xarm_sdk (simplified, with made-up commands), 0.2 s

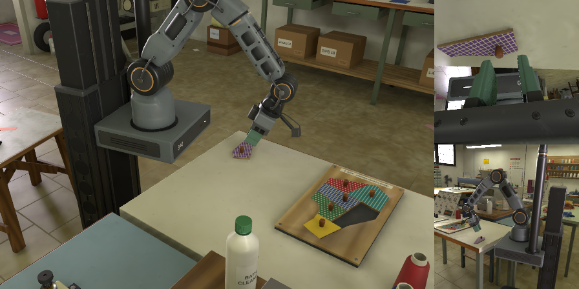R 400 8 73, -42 -7 -90, 16 -99 0, 30. Base. Camera 723 -1049 677, -33 80 -50, 92 39 1
arm.set_servo_cartesian([400.1, 8.0, 72.7, 179.8, 25.3, 9.3])
arm.set_gripper_position(267)
base.move(0.0, 0.0, 0.0)

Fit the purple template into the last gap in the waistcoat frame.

arm.set_servo_cartesian([370.3, 15.0, 66.3, 180.0, 28.8, 6.9])
